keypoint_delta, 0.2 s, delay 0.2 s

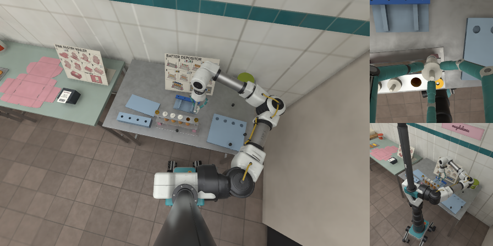R 76 852 438, 1 100 1, 68 0 -73, 30, tips 0 -21 198, 20 12 199, -18 11 198. Base. Head 0 69. Camera 1098, 0 93 36, 100 0 0

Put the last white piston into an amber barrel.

R443501449507501487486501510t500511497i487490495m511493496 B500500500
